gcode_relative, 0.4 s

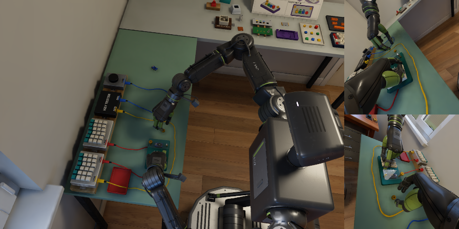R 449 -255 54, 2 6 -100, 61 79 6, 26, tips 15 25 125, 24 66 125, 7 66 125, -10 40 66, -21 39 60. L 438 -75 12, 1 -11 -99, -7 99 -11, 0, tips 33 -78 94, 29 -111 121, 6 -40 64, -10 -38 59, -22 -38 55. Base. Camera 379 390 1140, 3 -55 -84, -99 -12 4

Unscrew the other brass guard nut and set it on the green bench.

T1 G91 G1 X4.9 Y13.8 Z13.9 A-0.5 B0.8 C-20.7 S1.4
T1 M100 (thumb) 1.1 13.3 -3.3
T1 M100 (index) -1.0 -6.3 -1.2
T1 M100 (middle) -1.0 -5.7 -2.4
T1 M100 (ring) 0.0 0.1 -3.5
T1 M100 (little) 1.3 -0.3 -2.8
T2 G91 G1 X-0.3 Y0.1 Z0.2
T2 M100 (index) -0.1 1.0 0.3
